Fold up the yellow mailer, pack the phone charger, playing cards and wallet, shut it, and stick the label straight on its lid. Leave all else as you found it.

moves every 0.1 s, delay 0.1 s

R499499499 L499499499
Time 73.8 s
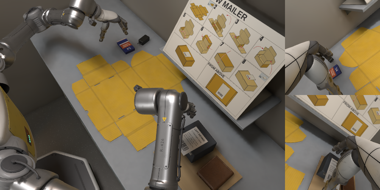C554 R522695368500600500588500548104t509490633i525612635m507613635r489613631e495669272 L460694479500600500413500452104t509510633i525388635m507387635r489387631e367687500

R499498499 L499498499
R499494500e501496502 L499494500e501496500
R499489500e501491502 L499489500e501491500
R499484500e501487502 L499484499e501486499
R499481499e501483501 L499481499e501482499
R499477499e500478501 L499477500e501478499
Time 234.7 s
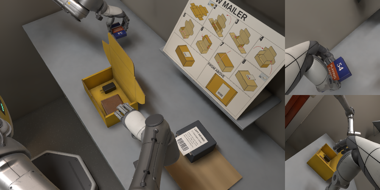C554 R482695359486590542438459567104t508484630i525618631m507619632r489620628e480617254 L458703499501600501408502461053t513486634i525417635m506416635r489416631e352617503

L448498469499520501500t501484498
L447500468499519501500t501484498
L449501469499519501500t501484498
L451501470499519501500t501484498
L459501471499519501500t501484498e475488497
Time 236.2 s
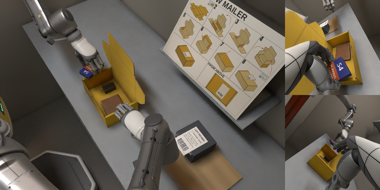C554 R482695360486590541438460568104t508484630i525618631m507619632r489620628e480617254 L440705431500600500424500565053t513486634i525417635m506416635r489416631e366608498

L539506452500522500500t501484498
L532506462500518499500t501484498
L522504473500513499500t501484498
L512501485500507499500t501484498
L504499495t501484498
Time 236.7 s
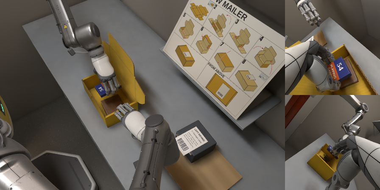C554 R482695359486590541438459567104t508484630i525618631m507619632r489620628e480617254 L455708413500600501446500584053t513486634i525417635m506416635r489416631e395600481

Lt501484498
Lt501484498
Lt501484498
L499500499t501484498
L501502498500501500500t501484498
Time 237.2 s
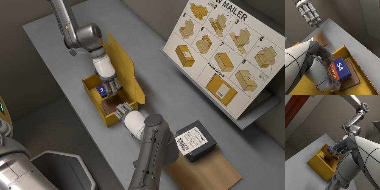C554 R482695359486590541438459567104t508484630i525618631m507619632r489620628e480617254 L456708413501600500446500584053t513486634i525417635m506416635r489416631e395600481

L502505498t501484498
L503507497500501500500t501484498
L502510498500501499500t501484498
L501514499t501484498
L499522500t501484498
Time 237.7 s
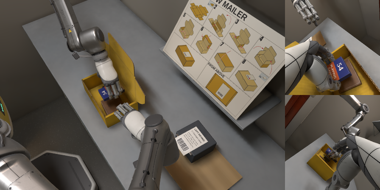C554 R482695359486590541438459567104t508484630i525618631m507619632r489620628e480617254 L458714412501600501447500585053t513486634i525417635m506416635r489416631e398605480

L499530500t501484498
L499531500t501484498
L499525500t501484498
L498518500t501484498
L498513500t501484498
